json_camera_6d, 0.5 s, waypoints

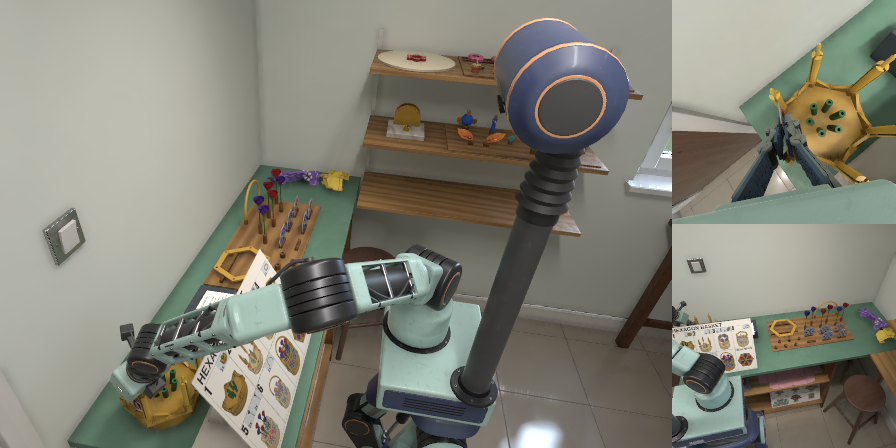R -444 366 950, -46 54 71, 56 -44 70, 4. Base. Camera 970, 6 -83 -55
{"arm": {"position": [-0.444, 0.366, 0.950], "rotation": [-0.688, -0.718, 0.100, 0.561, -0.440, 0.702], "gripper": 0.004}, "base": [0.000, 0.000, 0.000]}

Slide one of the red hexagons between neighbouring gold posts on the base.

{"arm": {"position": [-0.444, 0.367, 0.951], "rotation": [-0.689, -0.718, 0.100, 0.560, -0.439, 0.703], "gripper": 0.018}, "base": [0.000, 0.000, 0.000]}
